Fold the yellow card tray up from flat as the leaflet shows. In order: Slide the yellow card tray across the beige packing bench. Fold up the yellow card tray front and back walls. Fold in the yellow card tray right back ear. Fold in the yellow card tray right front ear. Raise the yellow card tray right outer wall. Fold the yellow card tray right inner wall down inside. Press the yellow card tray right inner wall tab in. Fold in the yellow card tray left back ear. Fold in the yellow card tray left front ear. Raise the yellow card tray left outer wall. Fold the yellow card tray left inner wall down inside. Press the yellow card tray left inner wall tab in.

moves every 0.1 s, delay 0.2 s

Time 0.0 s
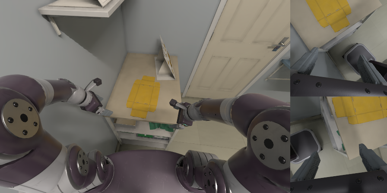C551 R539636324475590536528472592094e547533257 L450624332531590531563505422094e452531262

hold
B500497502
B501490507
B503481514
L504499500 B505471521
B507462527
B508454533
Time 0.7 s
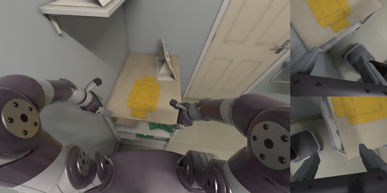C551 R540636324475590536528471592094e546533257 L450624332532590531563505422094e452531263

B509447538
B511442542
B512439544
B512436547
B512434548
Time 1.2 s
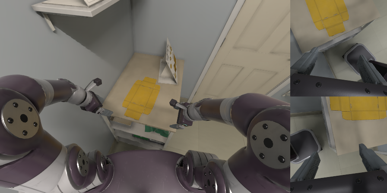C551 R539636324475590536528472592094e544533257 L450624332532590531563505422094e449531263

B513434547
B513436546
B511439544
B510444541
B509450536
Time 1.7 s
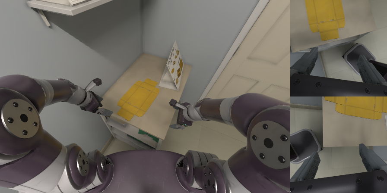C551 R539636324474590536528472592094e546533258 L449624332531590531563505422094e451531262

B508457531
B506464526
B504474519
B503484512
B501492505
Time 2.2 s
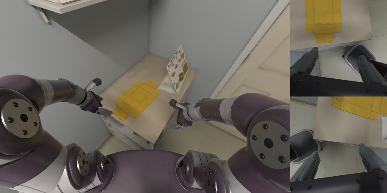C552 R539637324474590536529472592094e544533257 L449624332531590531563505422094e450531262

hold
B500500501
R500499499 B500499502
B501497502
B501496502
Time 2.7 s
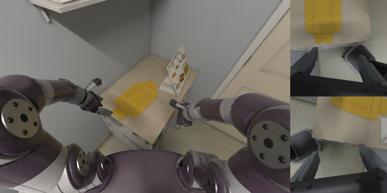C551 R540636324475590536528472592094e547533258 L450624332532590531563505422094e453531262

B501495503
B501494504
B501494505
B501493505
B501492505
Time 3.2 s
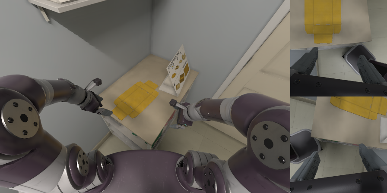C551 R539636324475590536528472592094e547533258 L450624332531590531563505422094e452531262

B501492506
B501491507
B501491507
B501490507
B502490507
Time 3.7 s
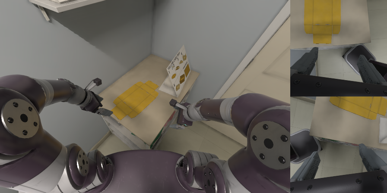C551 R539636324475590536528472592094e546533257 L450624332531590531563505422094e452531262

B502490507
B502490507
B501489508
B501489508
B502490507
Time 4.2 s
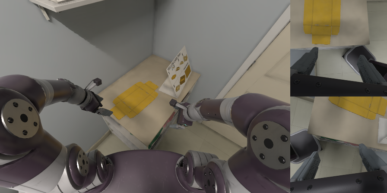C552 R539636324475590536528472592094e546533257 L450624332531590531563505422094e452531262

B502490507
B501490507
B501490507
B502491507
B502491506
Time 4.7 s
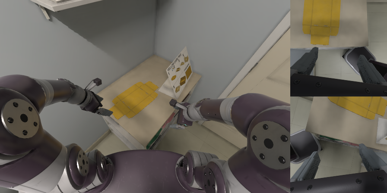C551 R539636324475590536528472592094e546533257 L450624332531590531563505422094e452531262

B501492506
B501492506
B501493505
B501494504
B501495504
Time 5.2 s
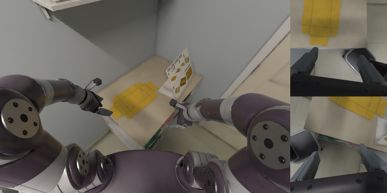C551 R539636324475590536528472592094e546533257 L450624332531590531563505422094e452531262

B501495504
B500496503
B500497502
hold
B500499501
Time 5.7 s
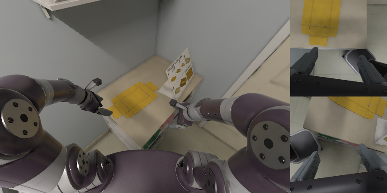C551 R539636324475590536528472592094e547533257 L450624332531590531563505422094e452531262

hold
hold
hold
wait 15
R500503500e500504500 L500503500e500504500
R500510500e500511500 L500510500e500511500
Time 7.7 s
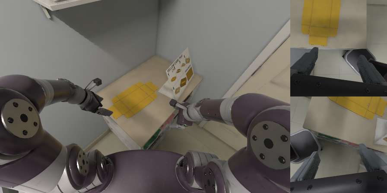C551 R539636324475590536528472592094e547533258 L450624332531590531563505422094e452531262

R500518500e500518500 L500518500e500518500
R500524500e500522502 L500523500e499521502
R500526500e501523504 L500525500e499522503
R500524500e500522503 L500524500e499522502
R500522500e500521501 L500523499e500522501
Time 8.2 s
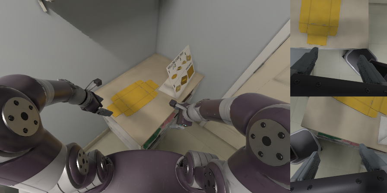C551 R539638324475590536528472592094e547532259 L450625332531590531563505422094e452530263

R500520499e500521499 L500521499e500522499
R500515499e499520495 L501515500e502521496
R501508499e499514494 L501507500e502514496
hold
R500500500
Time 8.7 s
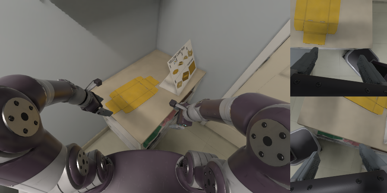C551 R539636324475590536528472592094e547533257 L450624332531590531563505422094e452531262

hold
hold
hold
B496495507
B488485523
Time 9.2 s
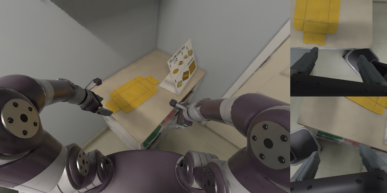C551 R539636324475590536528472592094e547533258 L450624332531590531563505422094e452531262

B479473539
B474467549
B474467548
B480474538
B489486521
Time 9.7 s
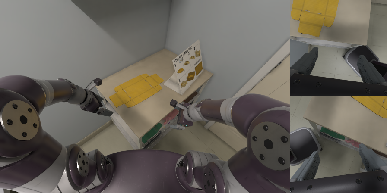C551 R539636324474590536529471591094e546533259 L450623332531590531563505422094e452531263

B498493511
R495500504 B503489515
B506479528
B508470542
B510461553
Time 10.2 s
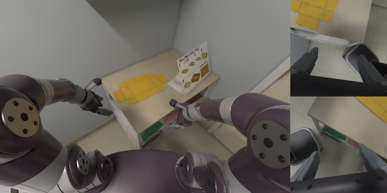C552 R540636324475590536528472592094e549533257 L451624332532590531563504422094e455531262

B512455562
B514451568
B515448572
B516448573
B515450570
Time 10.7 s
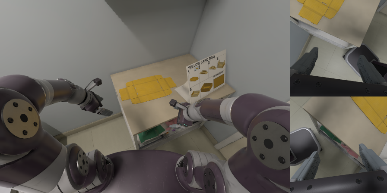C551 R539636324475590536528472592094e544533256 L450624332532590531563505422094e450531263

B513453565
B511459557
B509467547
B506476534
B503485520
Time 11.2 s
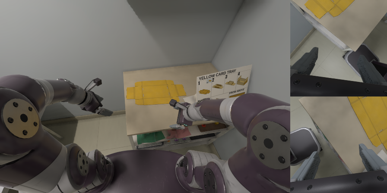C551 R539636324474590536529472592094e544533257 L449624332531590531563505422094e450531263

L497500499
hold
hold
hold
hold
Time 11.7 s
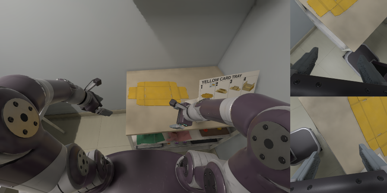C551 R539636324475590536528472592094e547533258 L450624332531590531563505422094e453531263

hold
hold
hold
L506501508500500499495
L515503518501501499486
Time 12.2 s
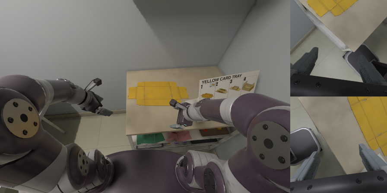C551 R539636324475590536528472592094e547533258 L450624332531590531563505422094e452531262

L523506529501502499500
L528507536501502497491
L531509538501502497500
L532511538502501497490
L533512537503501497500
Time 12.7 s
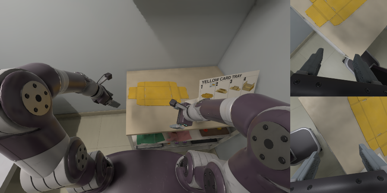C551 R539636324475590536528472592094e547533257 L462628348535589530560503420071e450533277

L533513535502502496490
L534515535502502496500
L534516535502502496490
L533517533503502497500
L534519532503502497490
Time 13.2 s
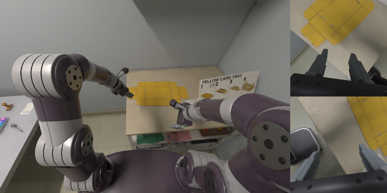C552 R539636324475590536528472592094e547533257 L481637367541586530558501418041e454541298

L534520531502502496500
L534521531502502496490
L534522530503502496500
L534522529503501496490
L535523527502501497500
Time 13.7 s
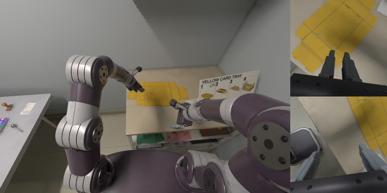C552 R539636324475590536528472592094e547533257 L501650386547583531554501416011e463555315

L535524526502502497489
L535524526503502496500
L535525525502502496500
L534528523
L532529520
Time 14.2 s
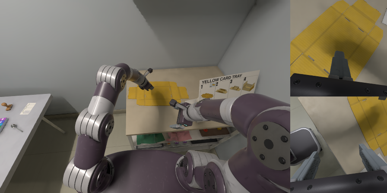C552 R539636323475590536528472592094e547533257 L518663399552580530551499414000e472575328

L526524515
L518517510502499499500
L509509505
hold
hold
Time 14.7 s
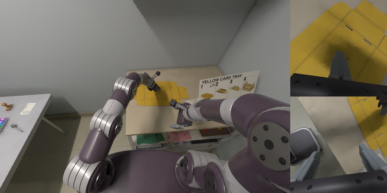C552 R539636323475590536528472592094e546533257 L530675406553579531551500414000e479592333

hold
hold
hold
L499498499
hold
hold
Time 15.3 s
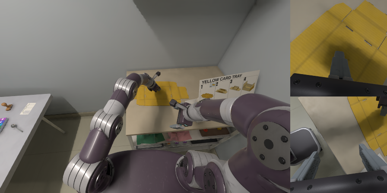C552 R539636323475590536528472592094e546533257 L530675406553579531551500414000e479592333

hold
L500502499
L500509499
L499512499
L499510499
L499506500
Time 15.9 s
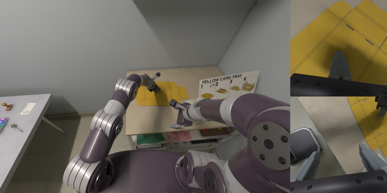C552 R539636323475590536528472592094e546533257 L530679406553579531551500414000e479595333

L500505499
L499504499
hold
hold
L499505498
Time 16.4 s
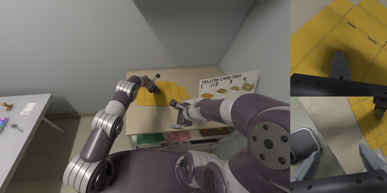C551 R539636324475590536528472592094e547533258 L530680407553579532551500414000e479597334

L496505498499501501500
L492506497499502501500
L486506496499502502500
L481507495498503503500
L476507493498504504500
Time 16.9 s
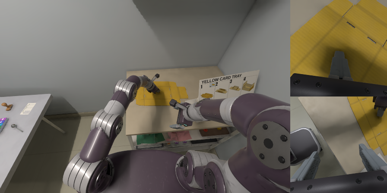C551 R539636324474590536528472592094e546533258 L527680407554579530549501413000e477596335

L472505491498505506500
L471504489497505506500
L472505487497505505500
L474506485498505504500
L475505482498505504500
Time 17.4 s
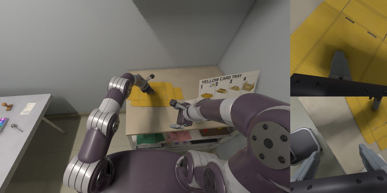C552 R539636324474590536528472592094e546533257 L514680403550583524541502409000e471591335

L476505479497505504500
L478505477497505505500
L482505474497506505500
L486504472498506504500
L489504470497505504500
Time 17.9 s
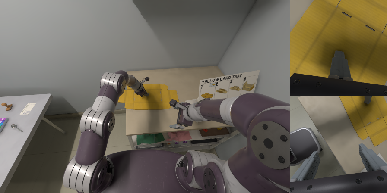C552 R539636324474590536528472592094e547533257 L503680392546587518532502405000e467583333

L491504469497505505500
L495504468497506504500
L498504468497506504500
L500505468497505504500
L501505468498505504500
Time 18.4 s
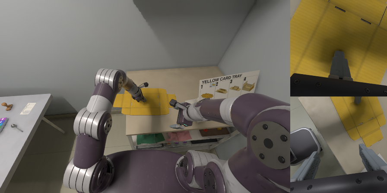C552 R539636324475590536528472592094e547533257 L500680379542590512524502403000e467575328

L503505471497505504500
L503505476497504503500
L503505481497503502500
L502505486498503501500
L501505490
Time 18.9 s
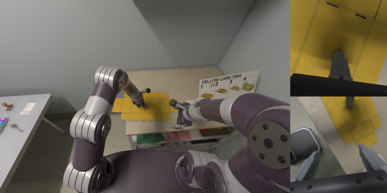C552 R539636324475590536528472592094e547533257 L501681367537593507516501401000e469570324

hold
hold
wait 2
L499505495
L498505493
L496506491
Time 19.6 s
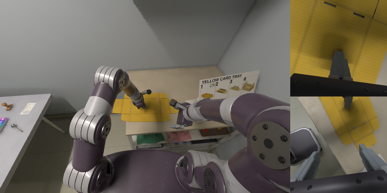C552 R539636324475590536528472592094e546533257 L501681366537593507515501401000e469570324

L494506490
L493506489
L493506489
L494506491
L495505492
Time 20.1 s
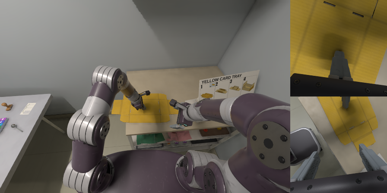C551 R539636324474590536528472592094e546533257 L499681363538592507515502401000e468568323

hold
hold
hold
R493499508 L499495496500500501514
R487500518499500501495 L499485493501501502540
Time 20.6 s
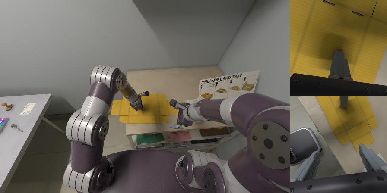C551 R539636324475590536528472592094e546533257 L498681362537592507515501401000e467568323

R480501529499499502500 L500477483506504504537
R475501537499499503500 L501475469510507506540
R473502539499500503497 L502479462512508506539
R473503539500500503494 L502487462510508507514
R473504540500499503500 L501501474501506507500
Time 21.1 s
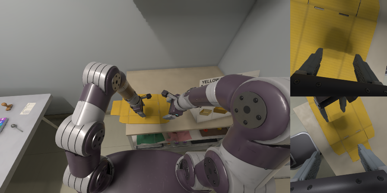C552 R528638340472590533529475593086e546534275 L498670350531594517506515401083e469555308

R473506541499499504496 L501513489492503507500
R472508542499499504500 L500521497489501505500
R473510542500499504496 L500522499491500504500
R470509543500501505500 L501514496496501504500
R467511545500504505493
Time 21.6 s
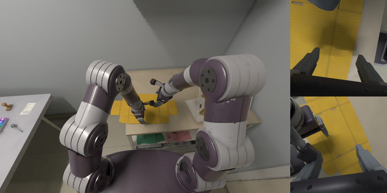C552 R514643363465589527524480595076e542541296 L499676345529596503504502400088e472557313

R467516542499505505500
R473521538498504504494
R479523538499502504500
R480526536499501505493
R483530533498501506500
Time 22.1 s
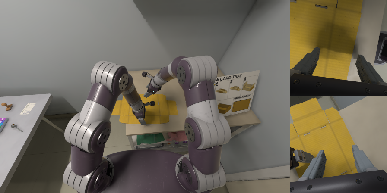C552 R501653384459587525527485595064e535557317 L499678343522597505500505400088e475558313

R487534528497500506500
R493535520493500504500
R498533511489500501500
R500528505489501500500
R500521501491501500500
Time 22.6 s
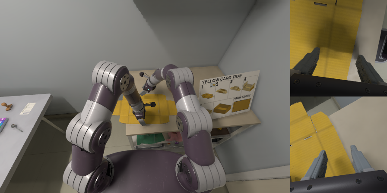C552 R495671397453587514527500596057e533581333 L499678343521598505500505400088e475558313

R500511499495500500500
hold
hold
hold
hold
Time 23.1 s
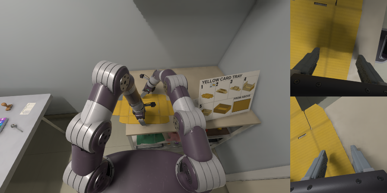C552 R495677397453588506528508596057e533590336 L499678343521598505500505400088e475558313

hold
L500500499
R500498498
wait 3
R499502498 L500503498
R498507497 L500508497
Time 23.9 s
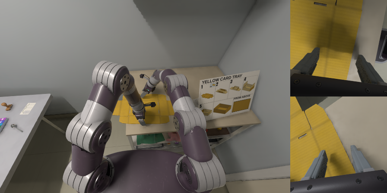C552 R495677397453588506528508596057e533589336 L499678343521598505500505400088e476558313

R498508497 L500509497
R499504498
L500501499
R499500499
L500501499
